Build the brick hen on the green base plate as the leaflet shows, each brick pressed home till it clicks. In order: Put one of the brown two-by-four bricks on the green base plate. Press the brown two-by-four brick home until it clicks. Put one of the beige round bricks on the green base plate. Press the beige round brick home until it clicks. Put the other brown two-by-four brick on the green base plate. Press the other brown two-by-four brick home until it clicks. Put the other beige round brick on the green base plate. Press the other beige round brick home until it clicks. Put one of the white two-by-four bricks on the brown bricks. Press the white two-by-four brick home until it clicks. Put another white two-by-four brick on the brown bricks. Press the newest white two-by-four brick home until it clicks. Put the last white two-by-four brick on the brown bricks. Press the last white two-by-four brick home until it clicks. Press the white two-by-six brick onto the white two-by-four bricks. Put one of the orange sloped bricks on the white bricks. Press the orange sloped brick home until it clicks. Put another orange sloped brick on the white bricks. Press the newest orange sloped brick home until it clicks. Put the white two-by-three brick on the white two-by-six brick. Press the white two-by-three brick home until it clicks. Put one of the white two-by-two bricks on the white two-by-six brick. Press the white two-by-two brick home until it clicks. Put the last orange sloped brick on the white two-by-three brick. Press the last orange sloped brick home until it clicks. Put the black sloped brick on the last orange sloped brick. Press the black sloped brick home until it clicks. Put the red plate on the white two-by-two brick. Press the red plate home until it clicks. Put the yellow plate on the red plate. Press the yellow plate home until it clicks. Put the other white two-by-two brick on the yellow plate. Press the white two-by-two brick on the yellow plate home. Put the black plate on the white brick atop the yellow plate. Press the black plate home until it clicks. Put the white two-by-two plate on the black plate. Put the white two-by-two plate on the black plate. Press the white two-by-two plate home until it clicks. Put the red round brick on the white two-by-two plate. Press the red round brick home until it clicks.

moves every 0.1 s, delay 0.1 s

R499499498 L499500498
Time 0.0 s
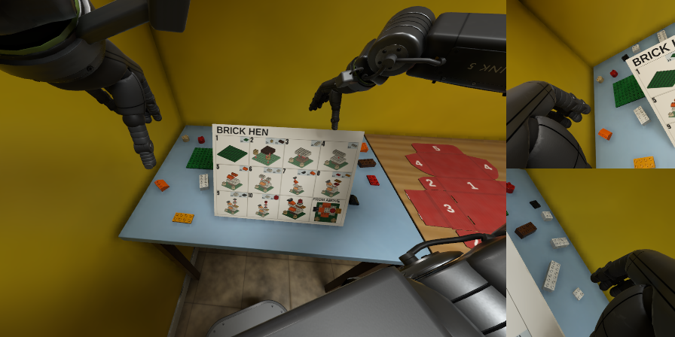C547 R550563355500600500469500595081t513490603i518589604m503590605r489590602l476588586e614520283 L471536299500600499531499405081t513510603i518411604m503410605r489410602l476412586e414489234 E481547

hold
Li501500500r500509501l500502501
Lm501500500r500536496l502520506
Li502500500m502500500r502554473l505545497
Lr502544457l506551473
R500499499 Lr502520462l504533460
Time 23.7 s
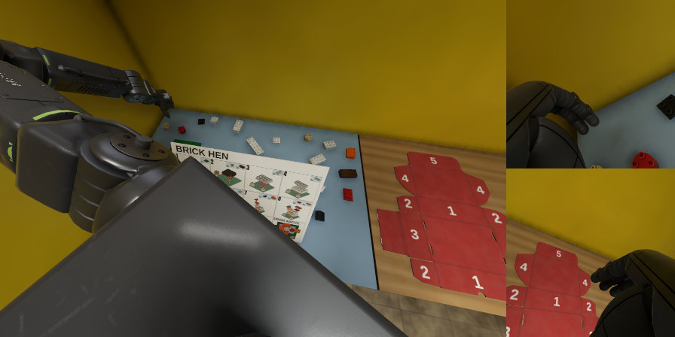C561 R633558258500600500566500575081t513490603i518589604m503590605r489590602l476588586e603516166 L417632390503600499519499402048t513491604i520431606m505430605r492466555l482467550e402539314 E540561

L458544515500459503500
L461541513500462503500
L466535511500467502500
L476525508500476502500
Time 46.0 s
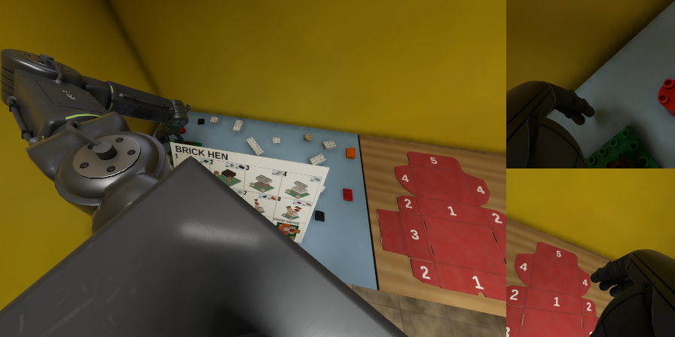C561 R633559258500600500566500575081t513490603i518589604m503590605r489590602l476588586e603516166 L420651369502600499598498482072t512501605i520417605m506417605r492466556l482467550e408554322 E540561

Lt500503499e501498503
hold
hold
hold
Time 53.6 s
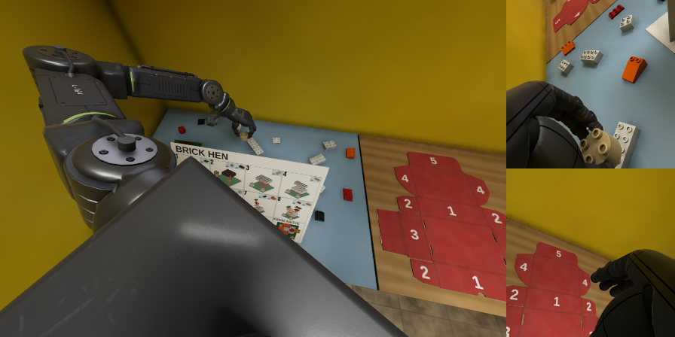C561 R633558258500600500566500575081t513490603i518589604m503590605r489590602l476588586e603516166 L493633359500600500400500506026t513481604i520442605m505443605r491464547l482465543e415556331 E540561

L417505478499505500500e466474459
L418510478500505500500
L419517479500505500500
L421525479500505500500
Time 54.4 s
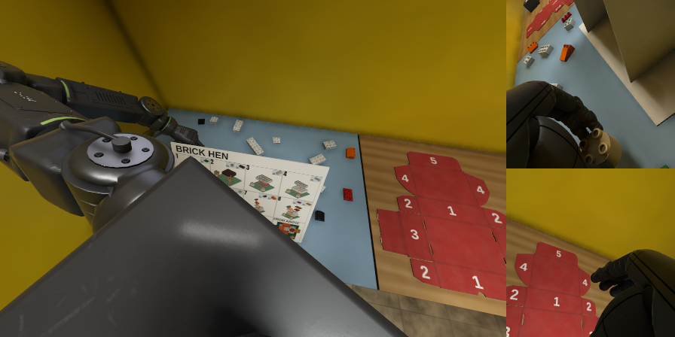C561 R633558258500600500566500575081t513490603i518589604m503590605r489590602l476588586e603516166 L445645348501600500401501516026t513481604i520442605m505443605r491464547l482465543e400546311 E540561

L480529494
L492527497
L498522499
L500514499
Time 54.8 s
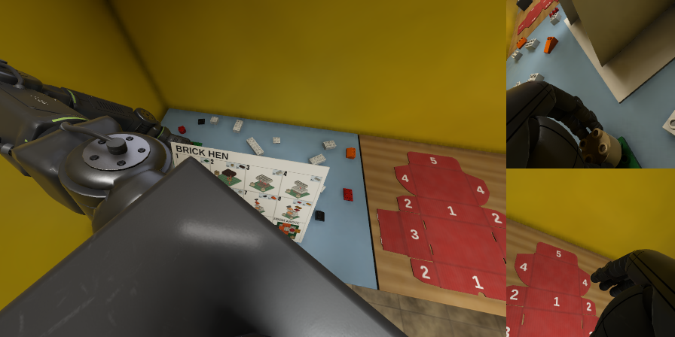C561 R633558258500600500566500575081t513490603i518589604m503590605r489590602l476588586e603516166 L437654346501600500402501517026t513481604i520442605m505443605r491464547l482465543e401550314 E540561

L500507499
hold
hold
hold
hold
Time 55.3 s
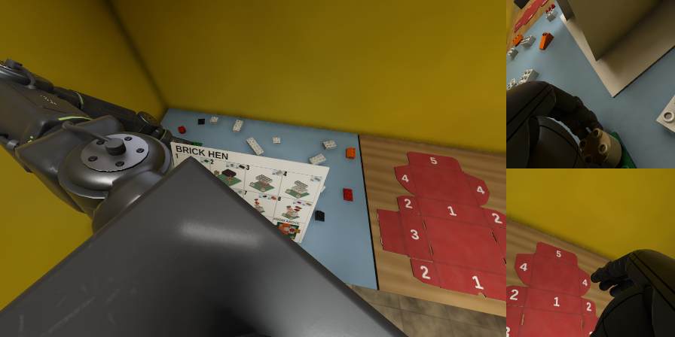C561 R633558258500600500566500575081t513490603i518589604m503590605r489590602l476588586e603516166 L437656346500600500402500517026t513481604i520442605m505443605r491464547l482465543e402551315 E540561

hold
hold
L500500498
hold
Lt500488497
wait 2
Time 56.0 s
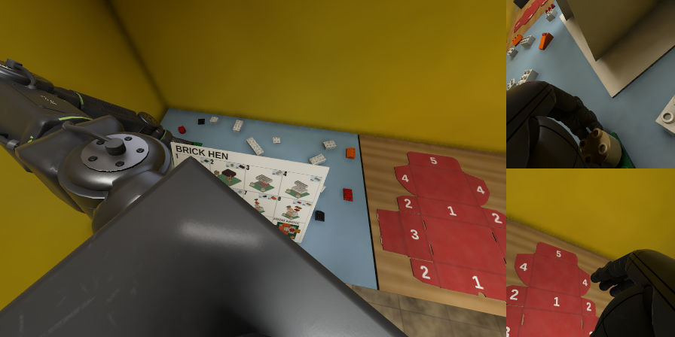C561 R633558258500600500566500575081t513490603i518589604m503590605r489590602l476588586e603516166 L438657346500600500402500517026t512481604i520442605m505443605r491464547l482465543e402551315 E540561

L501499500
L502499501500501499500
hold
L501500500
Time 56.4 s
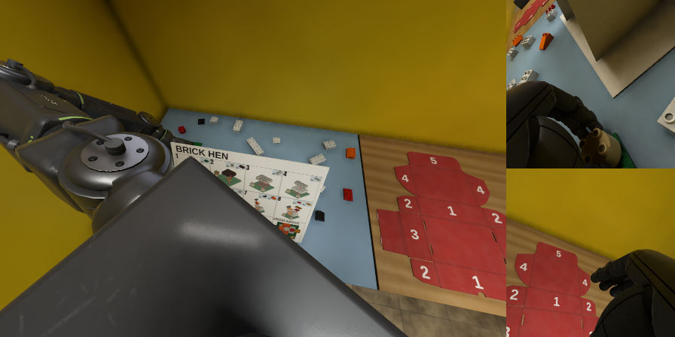C561 R633558258500600500566500575081t513490603i518589604m503590605r489590602l476588586e603516166 L438656346500600500402500518026t512481604i520442605m505443605r491464547l482465543e402551315 E540561

L501502499
L500504499
L500504499
hold
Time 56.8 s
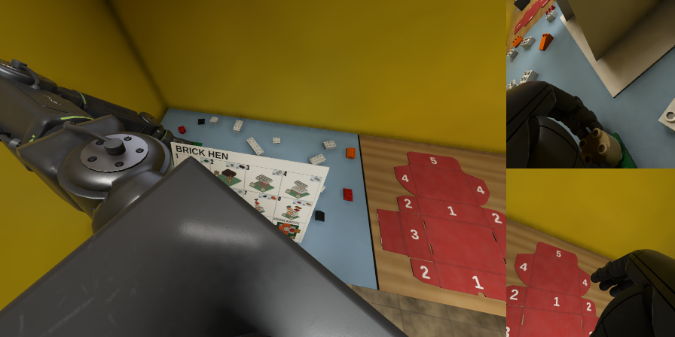C561 R633558258500600500566500575081t513490603i518589604m503590605r489590602l476588586e603516166 L438657346501600500402501518026t512481604i520442605m505443605r491464547l482465543e402552316 E540561

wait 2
L500500499t500492499i499505499
L500499499t500497500i500502500m500501500
Lt500501500i500499500m500499500
L499496499t500501500i500498500m500498500
L499485499t500501500i500498500m500498500
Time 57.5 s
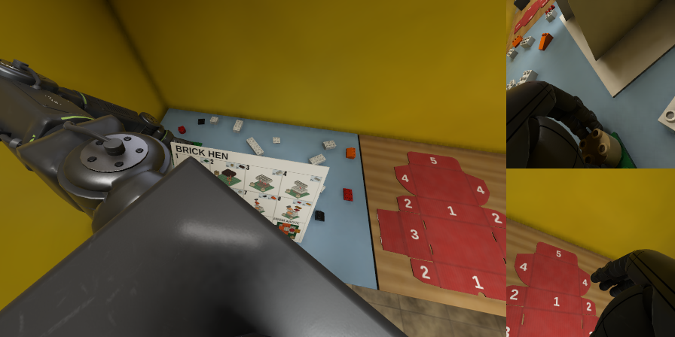C561 R633558258500600500566500575081t513490603i518589604m503590605r489590602l476588586e603516166 L438657346501600500402501518029t512482604i520441606m505442605r491464547l482465543e402552316 E540561

L502475499t500502500i500497500m500497500
L513477497t500505500i500494500m500493500r500501501l500500501
L525486495i500494500m500493500r500502503l500501503
L524499495r500501505l500501502
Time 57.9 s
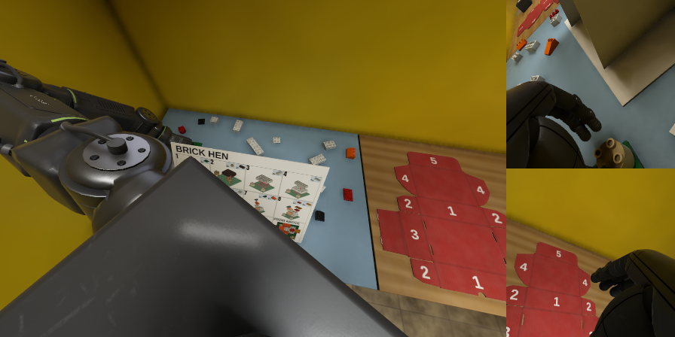C561 R633558258500600500566500575081t513490603i518589604m503590605r489590602l476588586e603516166 L440652346501600500402501518037t512486604i520436606m505437605r491465548l482465543e400549313 E540561

L516509497500500501500t501502500r500501503l501502504
L507516498t501501500l500500503
L502518499r500500502
L500516499l500500501
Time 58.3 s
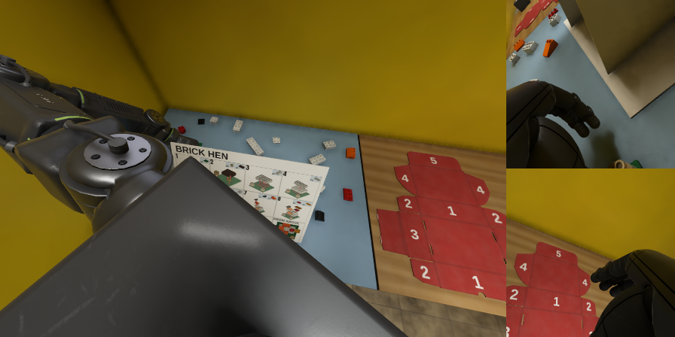C561 R633558258500600500566500575081t513490603i518589604m503590605r489590602l476588586e603516166 L445655345500600500402500518043t513489604i520434606m505433605r491466552l481466548e402550316 E540561

L499513499l501500501
L499511499500500499500r500500502
L498507500t500498501l500500501
L498489500t501497501r500500502
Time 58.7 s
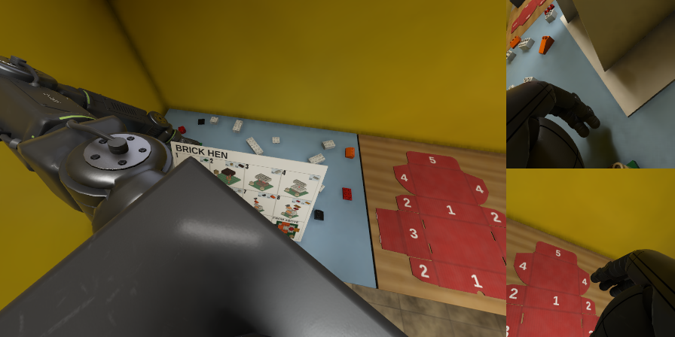C561 R633559259500600500566500575081t513490603i518589604m503590605r489590602l476588586e602516168 L445656346498600501402498518044t511490604i520434606m505433605r491466554l482466549e402551318 E540561

L496471501
L488466502t502497501
L481472501t501500500
L482485499t500501500
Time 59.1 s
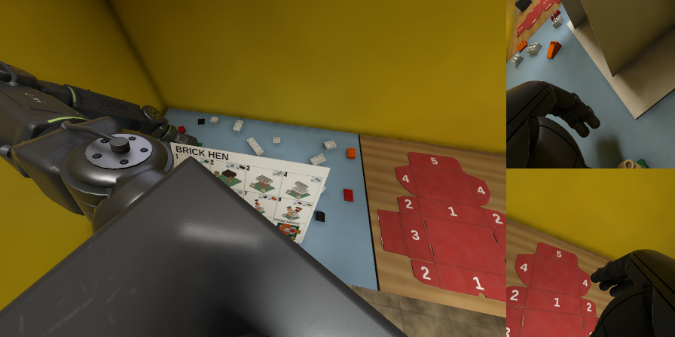C561 R633558258500600500566500575081t513490603i518589604m503590605r489590602l476588586e604516166 L444649345500600500402500518041t513487605i520434606m505433605r491466555l481466549e400548312 E540561

hold
hold
hold
hold
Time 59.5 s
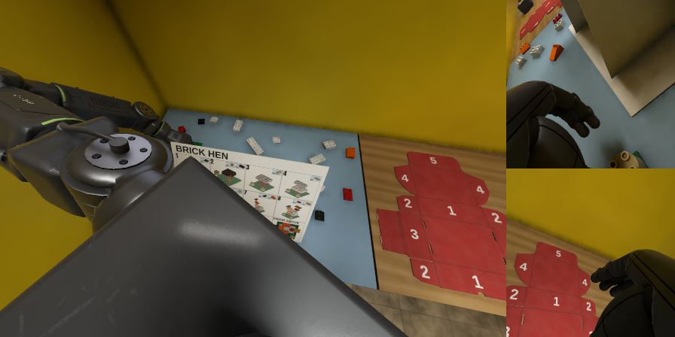C561 R633558258500600500566500575081t513490603i518589604m503590605r489590602l476588586e603516167 L440646346500600500402500518042t513488605i520434606m505433605r491466555l481466549e398546310 E540561

hold
L493501485500495500500t500503500i500497500m501498500
L486503471500490500500m501497500
L480504460500485500500
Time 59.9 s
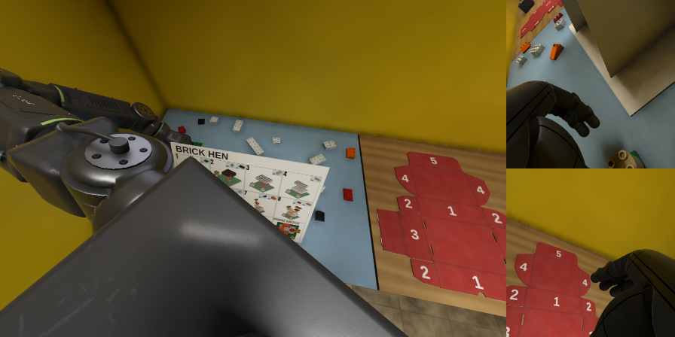C561 R633558258500600500566500575081t513490603i518589604m503590605r489590602l476588586e603516166 L439647344500600500401500516045t513489605i520432606m505432605r491466555l481466549e398546309 E540561

L478505455500483500500m500499500e483495454
L477505453500483500500e483501446
L479505455500484500500e485505443
L486504467500488500500e490504456
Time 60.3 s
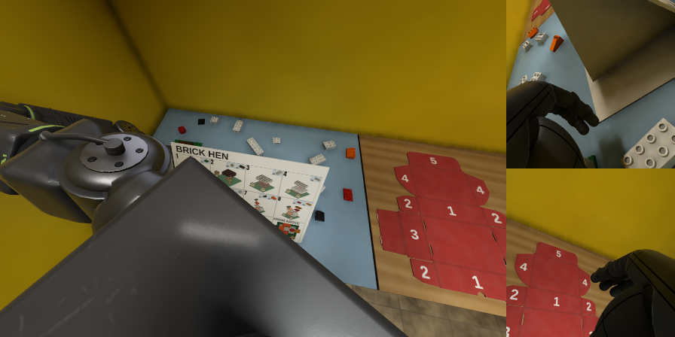C561 R633558258500600500566500575081t513490603i518589604m503590605r489590602l476588586e603516167 L431648329500600500400500496048t513491605i520431605m506431605r491466555l481466549e392545292 E540561

L493502481
L497501492
hold
hold
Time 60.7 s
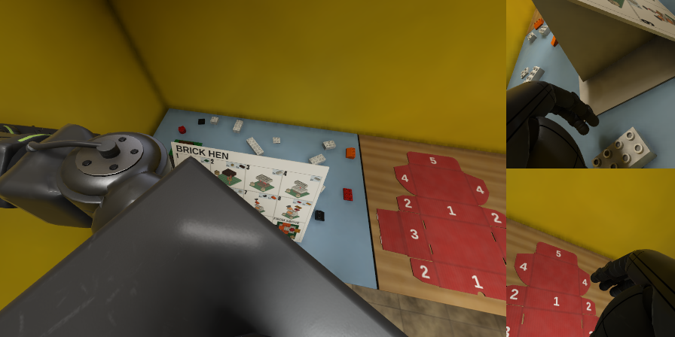C561 R633558258500600500566500575081t513490603i518589604m503590605r489590602l476588586e603516167 L429649325500600500401500490048t513491605i520431605m505431605r491466555l481466549e391545285 E540561

hold
L501510500t500497500i500503500m500503500l501501501
L501520500t500495500i500505500m500505500
L502527500t500495500i500505500m500505500
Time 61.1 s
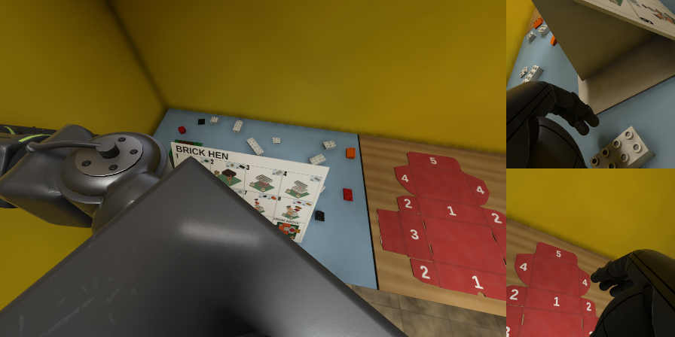C561 R633558258500600500566500575081t513490603i518589604m503590605r489590602l476588586e603516167 L429652325500600500401500490043t513489605i520433606m505433605r491466555l482467550e391547286 E540561

Re500500501 L502528501t500496500i500505500m500505500e500527503
L502522501t500496500i500505500m500505500e501524502
L501516500t500496500i500506500m500505500e501518501
L500509499t500496500i500506500m500505500
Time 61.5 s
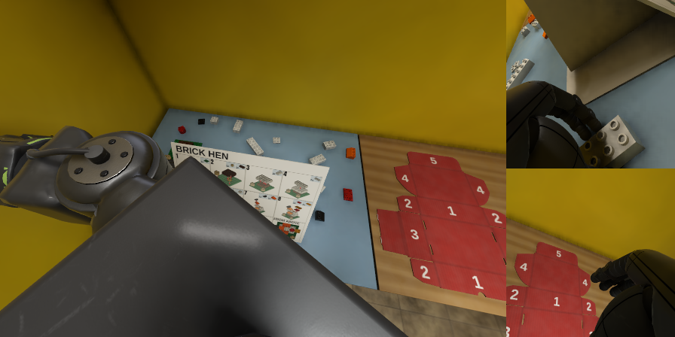C561 R633558258500600500566500575081t513490603i518589604m503590605r489590602l476588586e603516166 L430659325500600500401500490032t513484605i520440606m505439605r491466555l482467550e391555287 E540561

Lt500495500i500506500m500506500
Lt500500499i500501500m500503500
Lt500495499i500503499m500502499l500500499
Lt501490498i499505498m500503498r500500498l500500498
Lt501486497i499506498m500505498l501500498
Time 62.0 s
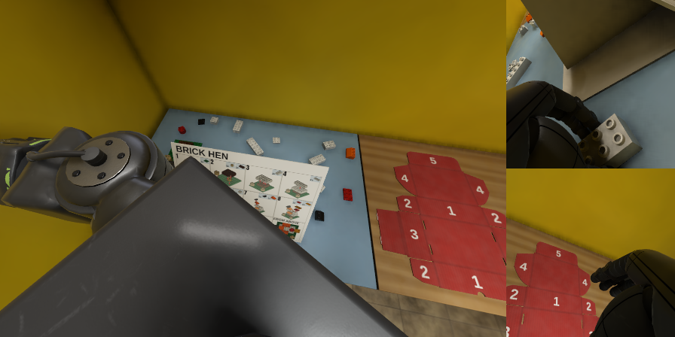C561 R633559258500600500566500575081t513490603i518589604m503590605r489590602l476588586e603516167 L430660325500600500401500490028t513483604i520442605m506442605r491466555l482467549e391556287 E540561

Lr500500497l501500498
Li499506499l501500498
L500497500t501488498i499507499r500500498
L500485500r500500498l500500498
L501472503
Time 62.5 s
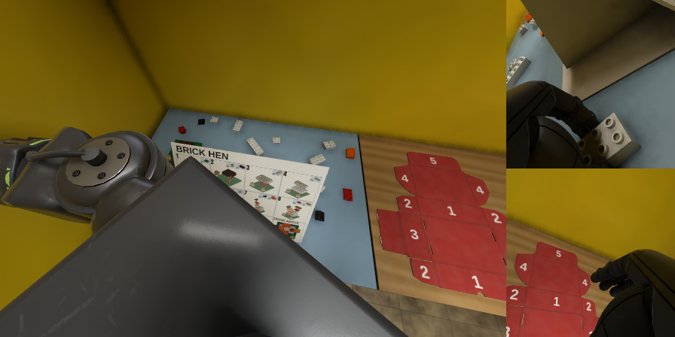C561 R633559258500600500566500575081t513490603i518589604m503590605r489590602l476588586e603516167 L430660325500600500401500490028t513482604i520442605m506442605r492466552l483467547e391556287 E540561

L504466518500505500500r500500498l500500498
L506467536500511499500
L505474553500514499500r500499498l500499498
L501481563500514500500
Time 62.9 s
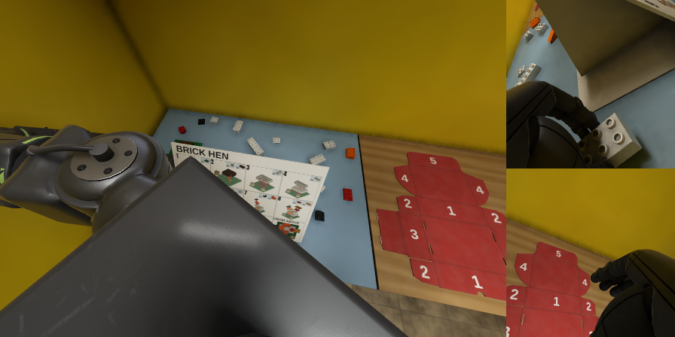C561 R633559258500600500566500575081t513490603i518589604m503590605r489590602l476588586e603516167 L431652329500600500400500494028t513482604i520442606m506442605r492466550l482467545e391550289 E540561

L497486567500513500500
L495488567500512500500r500499498l500499499
L494489563500510500500
L494493555500509500500
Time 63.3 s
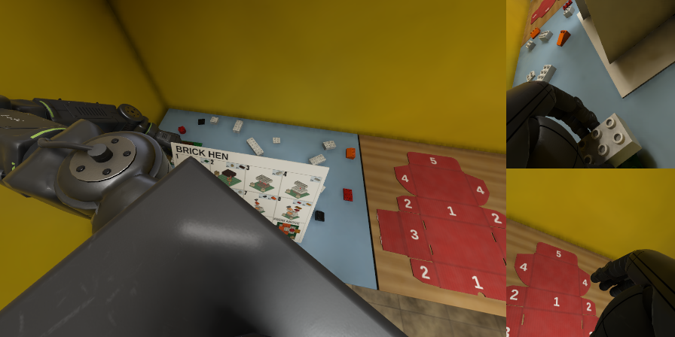C561 R633559258500600500566500575081t513490603i518589604m503590605r489590602l476588586e603516166 L430646352501600499401501511028t513482604i520442606m506442605r492465548l482466543e397553306 E540561

L496504538
L498516521
L499521508
L499520502
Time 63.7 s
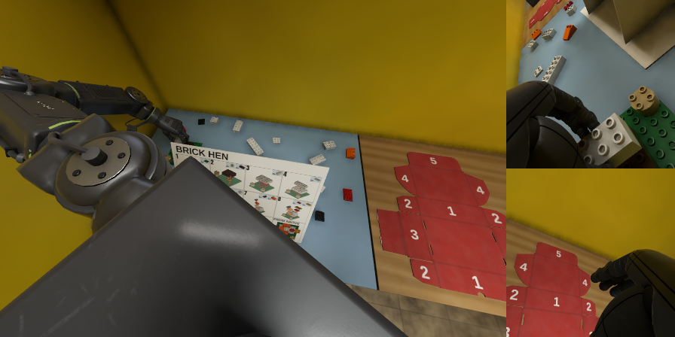C561 R633559258500600500566500575081t513490603i518589604m503590605r489590602l476588586e603516166 L429647363501600499401501517028t513482604i520442606m506442605r492465547l482465543e402555315 E540561

L499513499
hold
hold
hold
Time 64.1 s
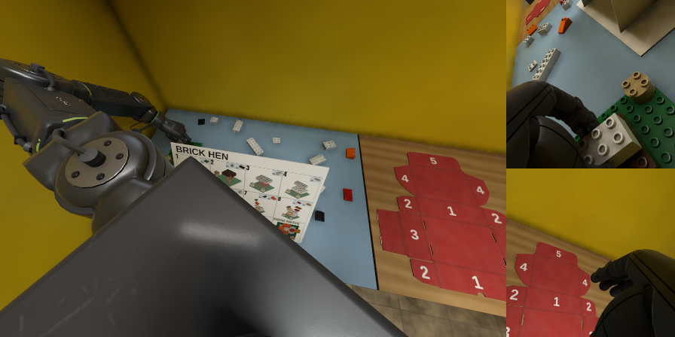C561 R633559258500600500566500575081t513490603i518589604m503590605r489590602l476588586e603516166 L429652364501600499401501517028t513482604i520442606m506442605r492465547l482465543e405556320 E540561

hold
L501499499500500501500
hold
L501499499499500501500
hold
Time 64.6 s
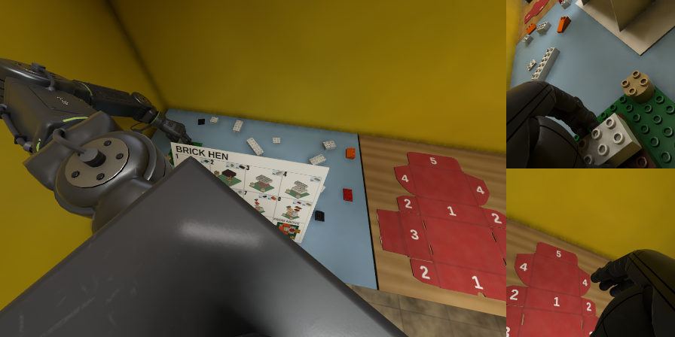C561 R633559258500600500566500575081t513490603i518589604m503590605r489590602l476588586e603516166 L429652364500600499401500517028t513482604i520442606m506442605r492465547l482465543e405556320 E540561

L500502499
L500504499
L500504499
hold
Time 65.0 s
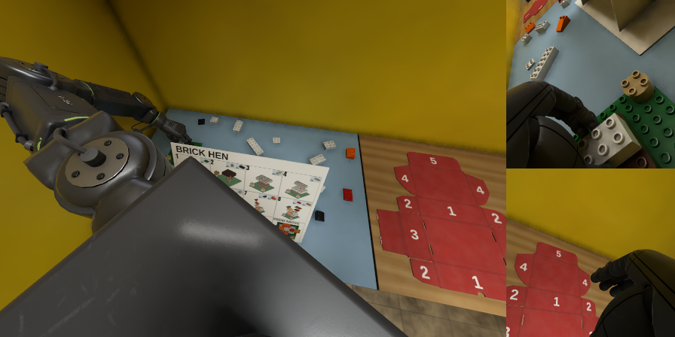C561 R633559258500600500566500575081t513490603i518589604m503590605r489590602l476588586e603516166 L430653364499600498401500517027t513482604i520442606m506442605r492465547l482465543e406556321 E540561

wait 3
Lt501494499i500503499m500503499
L500500499t499500500i500501500m500501500
L500499499t500501500i500499500m500499500e500497502
L500496499t500501500i500498500m500498500e499496500
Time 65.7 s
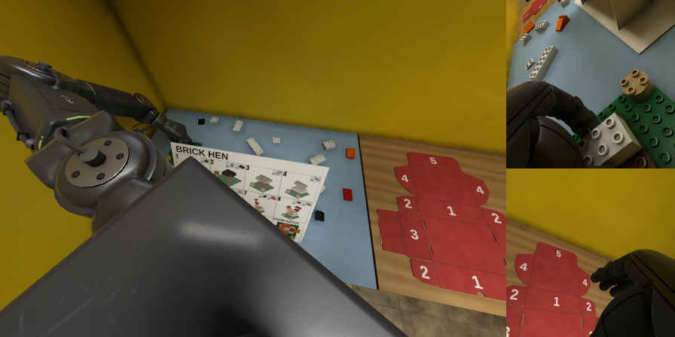C561 R633559258500600500566500575081t513490603i518589604m503590605r489590602l476588586e603516166 L430653364499600498401500517030t513484605i520442606m506442605r492465547l482465543e406556321 E540561

L500485499t500502500i500497500m500497500
L502473498t500503500i500497500m500497500
L512475496501500500500t500506500i500493500m500493500r500501503l500500502
L522485494502500499500t500504500l500501503
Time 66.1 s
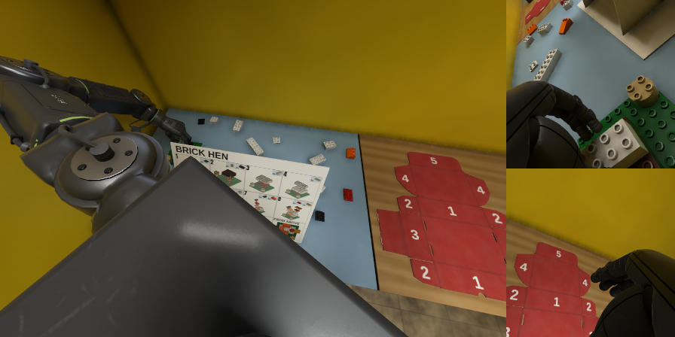C561 R633558258500600500566500575081t513490603i518589604m503590605r489590602l476588586e603516166 L431647364499600498401500517037t512487605i520437606m506437605r492465548l482465543e404554317 E540561

L522499495t500501500r500501506l501501505
L515509497
L507517498l500500503
L502522499r500500502
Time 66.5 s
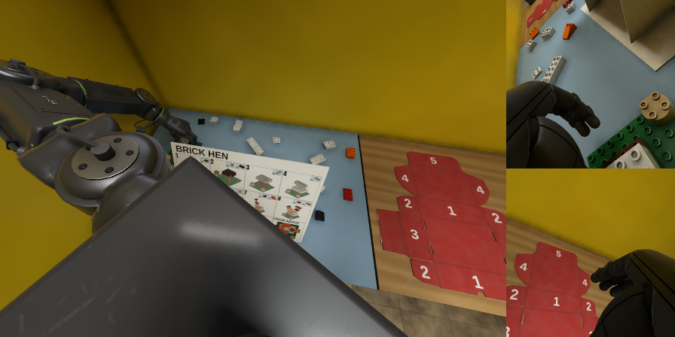C561 R633558258500600500566500575081t513490603i518589604m503590605r489590602l476588586e603516166 L436649363500600500401500517043t513488605i520433606m506433605r492466553l482467548e404554318 E540561

L500521499r500500502l500500501
L498520499
L497519499
L497515500t501496501l500500501
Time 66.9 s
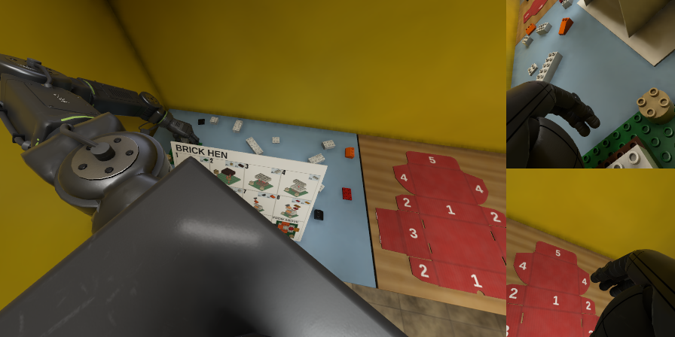C561 R633559259499600501566500575081t513490603i518589604m503590605r489590602l476588586e602516169 L435651365497600501401497516046t512491603i520433606m506433605r492466555l482467549e404555323 E540561

L497496500
R496499507 L497504505499500499500i500499500m499499500
Lt501497502l501501500
hold
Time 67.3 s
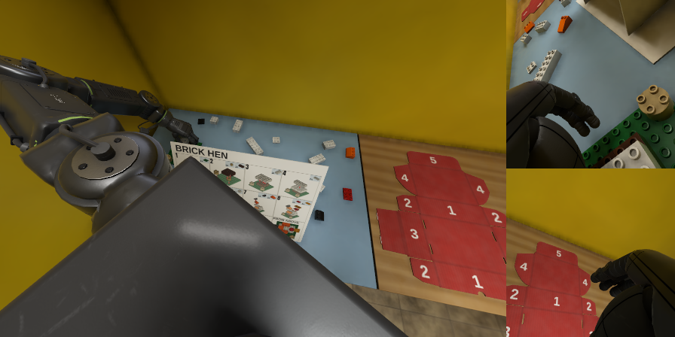C561 R633558259500600500566500575081t513490603i518589604m503590605r489590602l476588586e603516167 L436650364496600501401496516041t516486604i520433606m505432605r492466555l482467550e405554320 E540561

Lt496501501
Lt496501501
L499504500t496501500
L498500498499501495500t495500500
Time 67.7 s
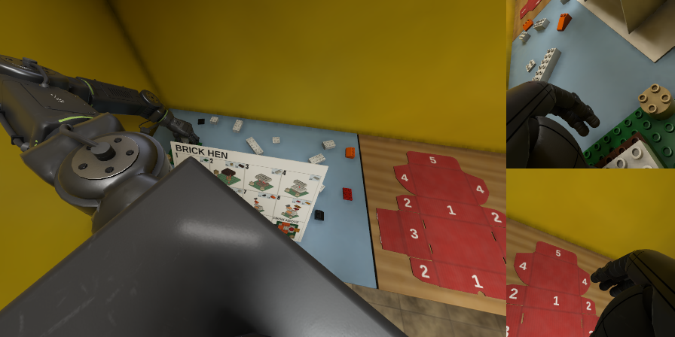C561 R633559258500600500566500575081t513490603i518589604m503590605r489590602l476588586e603516167 L436650365496600501401496516044t515488605i520432606m505432605r492466555l483467550e404554321 E540561

L495493498499501494500
L486481499499501494500t495500500
L480473501t496501500
L483477500t499501500
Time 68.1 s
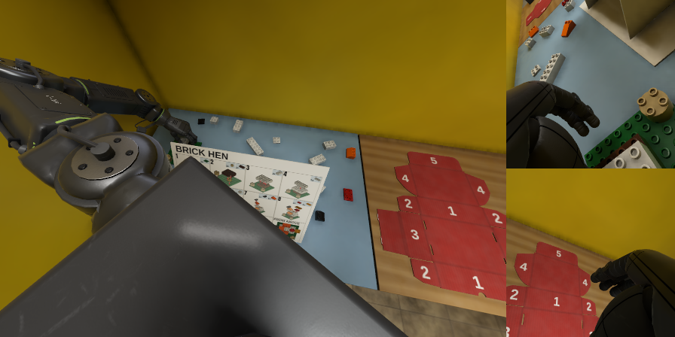C561 R633558258500600500566500575081t513490603i518589604m503590605r489590602l476588586e603516166 L434646363501600500401501517044t510488605i520432606m505432605r492466555l483467550e403553316 E540561

L490486498t502501500
hold
R500500499
hold
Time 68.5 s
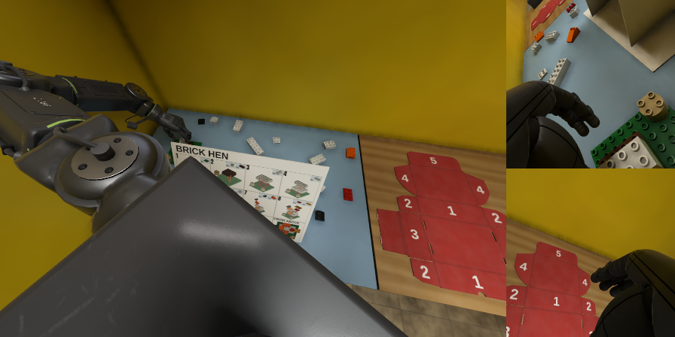C561 R633558258500600500566500575081t513490603i518589604m503590605r489590602l476588586e603516167 L431643364501600500401501517044t512489605i520432606m505432605r492466555l483467550e402553315 E540561

hold
L524494503500497500500t501505500i500495500m500495500
L548489507500495500500t501510500i500490500m500490500
L569484510500492500500t500515500i500485500m500485500
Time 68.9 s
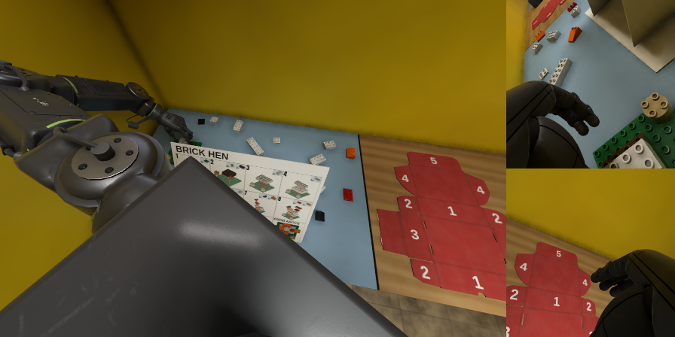C561 R633558258500600500566500575081t513490603i518589604m503590605r489590602l476588586e603516166 L434642364501600499401501516049t512491605i520430606m505430605r492466555l483467550e402553315 E540561

L577482511500491500500t500514499m500487500
L579481511500490500500i500492499
L580480511501490499500
L580480511501490499500
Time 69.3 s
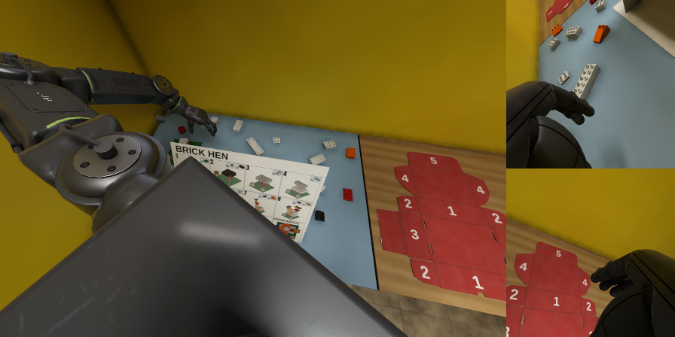C561 R633559258500600500566500575081t513490603i518589604m503590605r489590602l476588586e603516166 L461637368500600499400500505079t513507604i520415605m505415605r492466555l483467550e405552320 E540561

L580481511501491499500
L580482510500491499500
L581483509500490499500
L581487504500490499500
